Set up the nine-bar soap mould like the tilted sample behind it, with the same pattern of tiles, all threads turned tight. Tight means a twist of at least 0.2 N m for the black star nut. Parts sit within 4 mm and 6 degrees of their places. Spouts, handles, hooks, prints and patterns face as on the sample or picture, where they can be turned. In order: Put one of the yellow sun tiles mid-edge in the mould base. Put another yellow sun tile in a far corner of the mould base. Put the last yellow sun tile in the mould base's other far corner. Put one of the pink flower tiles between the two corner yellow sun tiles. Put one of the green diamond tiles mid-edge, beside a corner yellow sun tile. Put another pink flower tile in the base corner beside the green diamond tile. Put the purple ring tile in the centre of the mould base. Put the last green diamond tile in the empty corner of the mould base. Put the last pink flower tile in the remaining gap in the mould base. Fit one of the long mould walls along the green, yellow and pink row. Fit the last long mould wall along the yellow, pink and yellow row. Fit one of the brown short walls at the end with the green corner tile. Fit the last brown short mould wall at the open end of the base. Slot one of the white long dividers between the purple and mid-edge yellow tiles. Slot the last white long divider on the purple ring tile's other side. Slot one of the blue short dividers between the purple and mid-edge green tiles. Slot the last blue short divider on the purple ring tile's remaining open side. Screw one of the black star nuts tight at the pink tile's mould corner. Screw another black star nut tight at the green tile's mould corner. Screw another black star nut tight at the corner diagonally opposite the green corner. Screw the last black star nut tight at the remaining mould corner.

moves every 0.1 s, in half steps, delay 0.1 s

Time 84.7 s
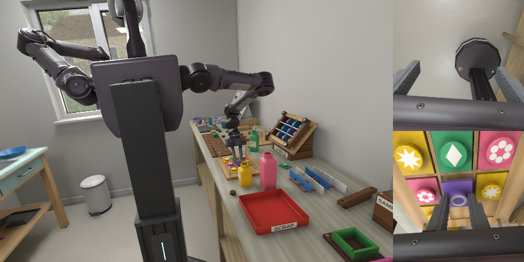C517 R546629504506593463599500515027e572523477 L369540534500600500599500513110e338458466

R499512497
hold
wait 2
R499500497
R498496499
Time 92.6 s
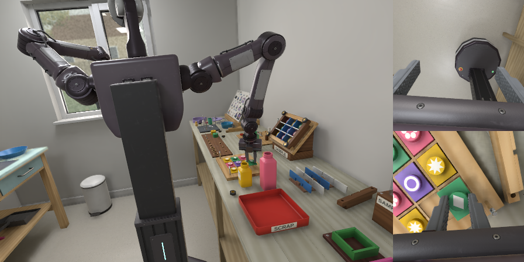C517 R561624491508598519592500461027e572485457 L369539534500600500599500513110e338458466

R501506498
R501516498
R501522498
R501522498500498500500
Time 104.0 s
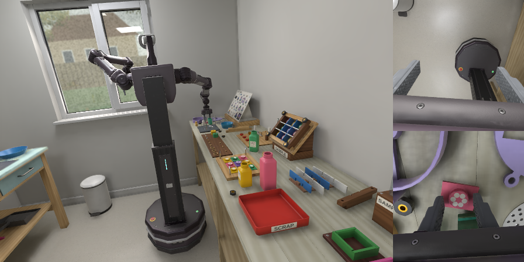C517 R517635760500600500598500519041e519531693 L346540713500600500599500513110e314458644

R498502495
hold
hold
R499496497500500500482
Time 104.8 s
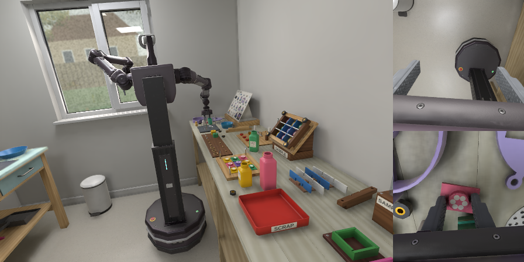C517 R517636760500600500598500519029e518532694 L346540713500600500599500513110e314458644

hold
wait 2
R499474497
R499446497
R499414497
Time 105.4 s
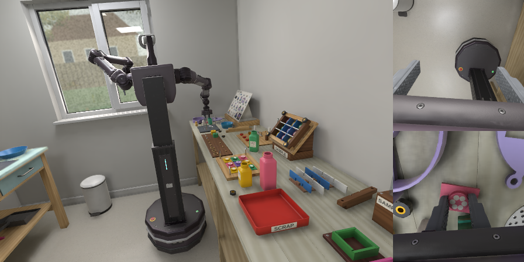C517 R516634760500600500598500519028e519531693 L346540713500600500599500513110e314458644

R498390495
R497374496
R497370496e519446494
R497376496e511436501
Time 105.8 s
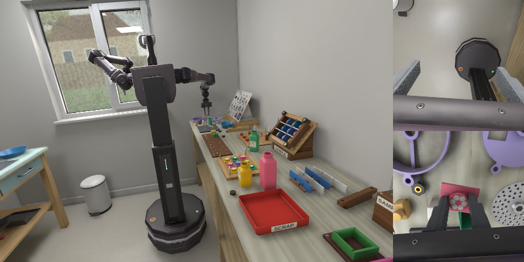C517 R517612760500600501598500519028e528521690 L346539712500600500599500513110e314458644

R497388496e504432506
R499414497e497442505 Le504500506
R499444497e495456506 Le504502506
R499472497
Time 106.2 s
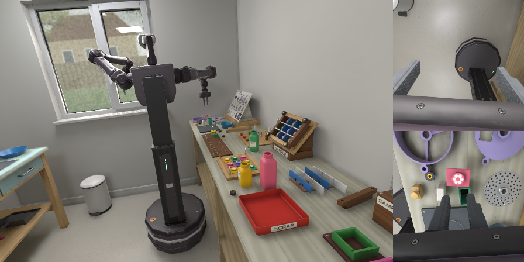C517 R516589760500600500598500519023e531507688 L346540712500600500599500513110e314458644

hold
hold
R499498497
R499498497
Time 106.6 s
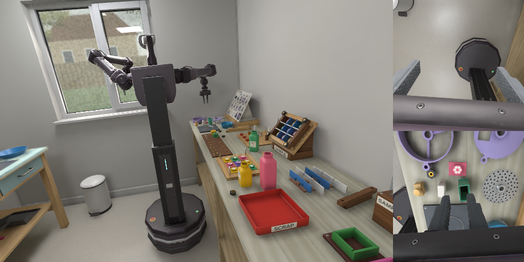C517 R517585760500600500598500519023e530504689 L346540713500600500599500513110e314458644

R497514496
R497538496500500500518e494504508
R499564497500502500500e488506514
R498580499500504500500e481516520
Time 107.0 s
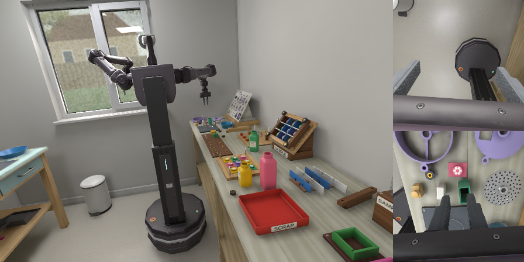C517 R516591760500600500598500519023e530505689 L346539712500600500599500513110e314458644

R497578496500510500500e482524518
R496564496502516501500
R496566498502514501500
R497580496500508500500
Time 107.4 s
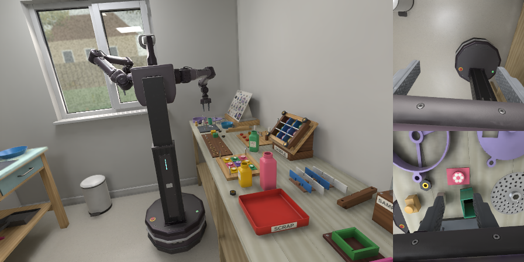C517 R516608760500600500599500510041e528509691 L346540713500600500599500513110e314458644

R497574496
R499552497
R499526497503500499500
hold
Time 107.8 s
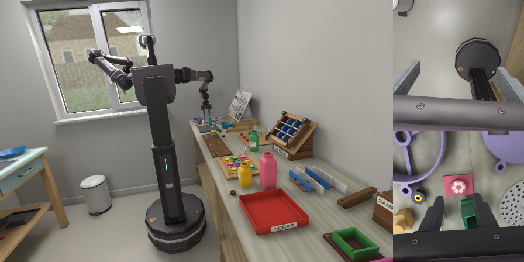C517 R516622760500600499600500508041e523517694 L346540713500600500599500513110e314458644

hold
R499496497
hold
R499512497
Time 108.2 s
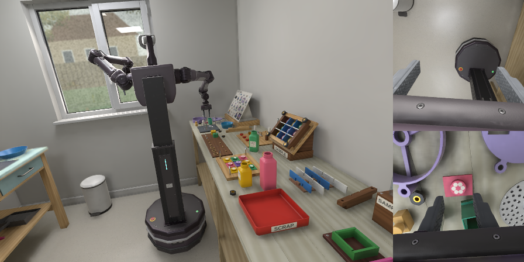C517 R516622760500600500600500508041e524517694 L346539712500600500599500513110e314458644

R499528497
R497542496
R497550496
R500544496
